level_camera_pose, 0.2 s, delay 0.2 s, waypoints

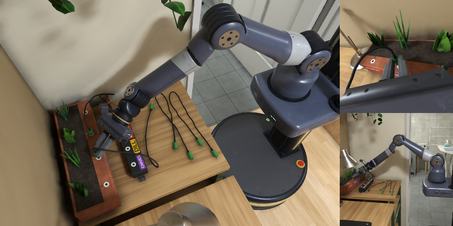R -237 787 380, -58 47 -66, -75 0 66, 12. Base. Camera 906, 0 83 56, 100 0 0
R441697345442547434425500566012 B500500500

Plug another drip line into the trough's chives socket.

R441697345442547434425500566000 B501500500
